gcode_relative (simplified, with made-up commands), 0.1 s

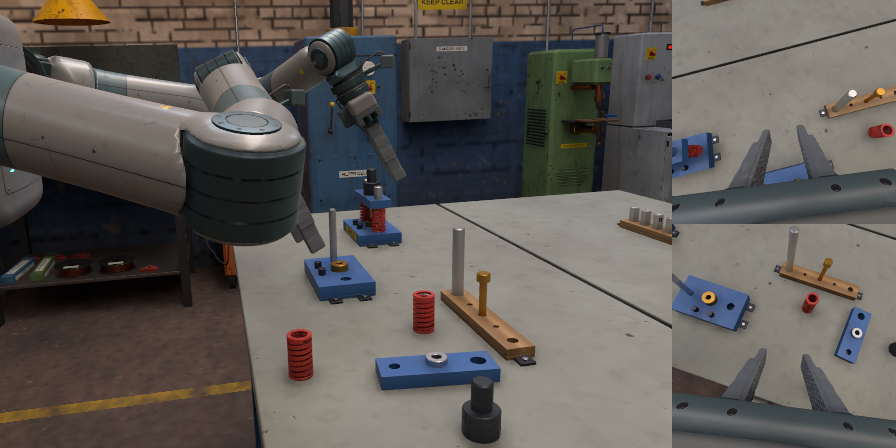R 543 -109 165, 41 8 -91, 18 -98 0, 56. L 762 125 219, 45 -6 -89, -12 -99 0, 42. Base. Camera 406 -967 398, 20 95 -24, 98 -22 -3

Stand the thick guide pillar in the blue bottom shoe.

T1 G91 G1 X-7.7 Y-21.9 Z-7.3 A0.0 B0.2 C-1.5 S56.0
T2 G91 G1 X4.8 Y-21.8 Z-2.7 A0.0 B-0.3 C-1.6 S41.9
